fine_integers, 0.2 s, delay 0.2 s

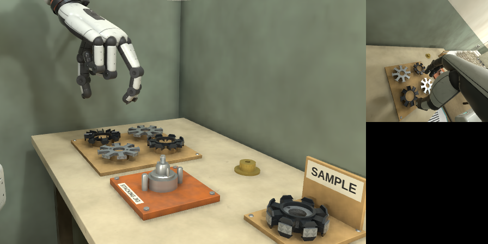R 337 435 135, 1 -1 -100, 86 -51 2, 91, tips 21 10 177, 34 123 178, 9 123 178, -14 57 94, -31 56 85. Camera 374 -414 290, 15 95 -26, 99 -15 2
33717,43496,13512,27191,15388,76,9142,2131,1009,17687,3364,12281,17822,867,12282,17794,-1431,5714,9396,-3055,5561,8495

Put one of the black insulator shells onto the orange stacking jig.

32724,46011,8401,27668,14823,-46,9144,2139,981,17686,3361,12243,17821,865,12300,17797,-1437,5724,9413,-3001,5589,8440
